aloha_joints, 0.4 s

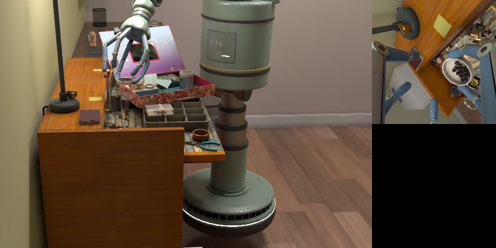R joints 3 17 16 26 -37 -6 -114, 679 -60 199, 69 12 -71, -38 90 -21, 88, tips 0 -50 191, 48 -16 191, 30 41 191, -29 40 191, -48 -16 191. Torso joints 231. Camera 1848 879 641, -79 -48 -38, -52 85 2
[0.058, 0.298, 0.282, 0.459, -0.645, -0.103, -1.998, 0.48, 0.000, -0.050, 0.191, 0.048, -0.016, 0.191, 0.030, 0.041, 0.191, -0.029, 0.040, 0.191, -0.048, -0.016, 0.191, 0.231]

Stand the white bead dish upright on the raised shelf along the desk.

[0.146, 0.327, 0.165, 0.417, -0.289, -0.092, -1.948, 0.40, 0.000, -0.050, 0.191, 0.031, -0.011, 0.189, 0.019, 0.027, 0.189, -0.030, 0.040, 0.191, -0.048, -0.016, 0.191, 0.231]
